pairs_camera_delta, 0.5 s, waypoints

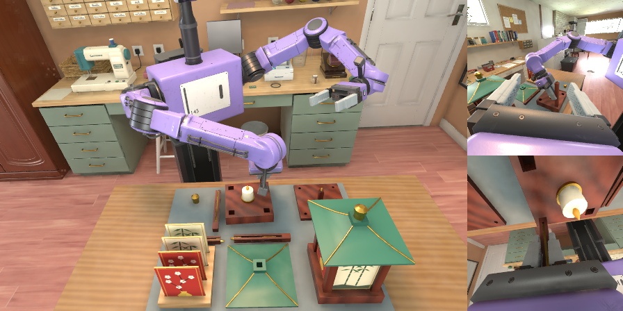R 96 59 931, 4 34 94, -100 7 2, 17. L 275 -157 855, -85 41 -34, -48 -29 83, 94. Base. Camera 733, -7 -79 -61

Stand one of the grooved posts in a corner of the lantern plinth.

R: position x=+1 y=+12 z=+10 rotation rx=+0.1 ry=+0.0 rz=+0.1 grip=-17 | L: position x=+0 y=+0 z=+0 | base forward=+0 left=+0 turn_left=+0.0
